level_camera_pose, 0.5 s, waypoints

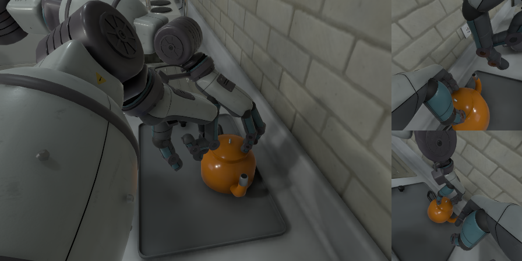R -18 324 337, 0 100 0, 89 0 46, 11, tips 21 36 153, 23 80 154, 9 55 93. L 76 392 462, 5 100 -1, -94 5 35, 59, tips 21 -18 153, 30 -97 155, 6 -97 154. Camera 520, -1 62 79, 100 1 0
R495581334500600500589500546011t500500500i500500500m500500500 L519598366505600499406505535059t500500500i500500500m500500500

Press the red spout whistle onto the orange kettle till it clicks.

R496581334500600500589500546011i500499500m500500499 L519589366503600499406503535077t500509501i500492500m501491501
